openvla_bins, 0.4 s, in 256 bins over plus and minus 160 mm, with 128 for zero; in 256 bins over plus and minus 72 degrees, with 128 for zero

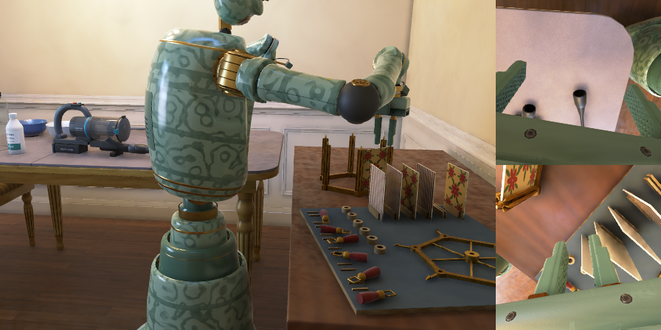R 376 -68 1240, -1 97 26, 84 15 -52, 24. L 79 -269 1814, 0 97 25, -28 24 -93, 110. Base. Camera 435, 1 -97 -25

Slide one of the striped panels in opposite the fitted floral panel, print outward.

132 150 63 128 79 115 57 128 128 128 128 128 128 255 128 128 128
